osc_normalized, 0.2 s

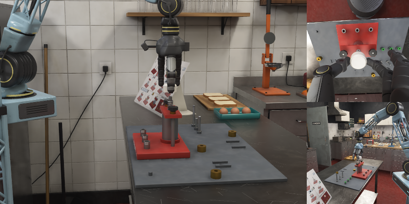R 436 -479 243, 0 0 -100, 64 77 0, 40, tips 0 -31 175, 30 94 176, 0 32 177, -30 95 176. Base. Camera -505 -1506 465, 63 75 -20, 77 -64 0

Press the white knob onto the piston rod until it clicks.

[0.000, 0.000, 0.000, 0.000, 0.000, 0.000, 0.67, 0.000, 0.000, 0.000, 0.000, 0.000, 0.000, 0.000, 0.000, 0.000, 0.000, 0.000, 0.000, 0.000, 0.000, 0.000]
